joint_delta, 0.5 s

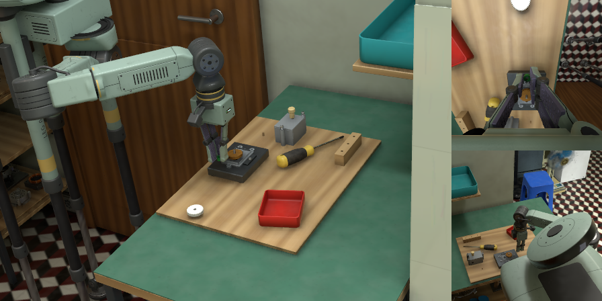R joints 73 105 -81 120 -72 90 139, 626 -74 95, 0 0 -100, -100 1 0, 12. Torso joints 610. Base. Camera 1503 -1283 1008, -49 70 -52, 85 52 -11

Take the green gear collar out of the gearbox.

R531465440509439467468497 B500500500
